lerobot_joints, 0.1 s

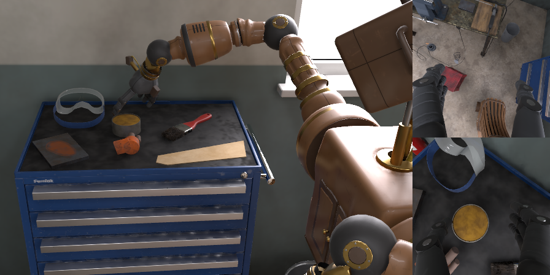R joints -17 125 88 -80 54 -35, 578 -654 82, 36 -37 -86, -71 -71 0, 109, tips 0 -65 145, 23 61 147, 0 61 147, -23 61 147. L joints 29 116 135 106 -72 145, 415 369 166, 51 4 -86, 19 -98 7, 126, tips 0 76 145, 23 -74 147, 0 -74 147, -23 -74 147. Torso joints 618. Camera 550 768 744, -13 -87 -48, -99 12 5
{"right_j1.pos": -17.1, "right_j2.pos": 125.0, "right_j3.pos": 87.5, "right_j4.pos": -80.5, "right_j5.pos": 53.6, "right_j6.pos": -35.2, "right_grip.pos": 86, "right_thumb_x.pos": 0.0, "right_thumb_y.pos": -65.4, "right_thumb_z.pos": 145.1, "right_index_x.pos": 23.0, "right_index_y.pos": 61.2, "right_index_z.pos": 146.9, "right_middle_x.pos": 0.0, "right_middle_y.pos": 61.2, "right_middle_z.pos": 146.9, "right_ring_x.pos": -23.0, "right_ring_y.pos": 61.2, "right_ring_z.pos": 146.9, "left_j1.pos": 29.4, "left_j2.pos": 116.4, "left_j3.pos": 135.5, "left_j4.pos": 106.5, "left_j5.pos": -72.2, "left_j6.pos": 144.6, "left_grip.pos": 100, "left_thumb_x.pos": 0.0, "left_thumb_y.pos": 75.8, "left_thumb_z.pos": 144.9, "left_index_x.pos": 23.0, "left_index_y.pos": -74.1, "left_index_z.pos": 146.5, "left_middle_x.pos": 0.0, "left_middle_y.pos": -74.1, "left_middle_z.pos": 146.5, "left_ring_x.pos": -23.0, "left_ring_y.pos": -74.1, "left_ring_z.pos": 146.5, "t1.pos": 617.5}

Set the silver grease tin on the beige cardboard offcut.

{"right_j1.pos": -18.5, "right_j2.pos": 126.7, "right_j3.pos": 91.2, "right_j4.pos": -81.8, "right_j5.pos": 51.8, "right_j6.pos": -30.0, "right_grip.pos": 84, "right_thumb_x.pos": 0.0, "right_thumb_y.pos": -63.8, "right_thumb_z.pos": 145.2, "right_index_x.pos": 23.0, "right_index_y.pos": 60.0, "right_index_z.pos": 147.0, "right_middle_x.pos": 0.0, "right_middle_y.pos": 60.0, "right_middle_z.pos": 147.0, "right_ring_x.pos": -23.0, "right_ring_y.pos": 60.0, "right_ring_z.pos": 147.0, "left_j1.pos": 29.0, "left_j2.pos": 117.4, "left_j3.pos": 135.4, "left_j4.pos": 106.9, "left_j5.pos": -71.2, "left_j6.pos": 144.5, "left_grip.pos": 100, "left_thumb_x.pos": 0.0, "left_thumb_y.pos": 75.8, "left_thumb_z.pos": 144.9, "left_index_x.pos": 23.0, "left_index_y.pos": -74.1, "left_index_z.pos": 146.5, "left_middle_x.pos": 0.0, "left_middle_y.pos": -74.1, "left_middle_z.pos": 146.5, "left_ring_x.pos": -23.0, "left_ring_y.pos": -74.1, "left_ring_z.pos": 146.5, "t1.pos": 617.5}
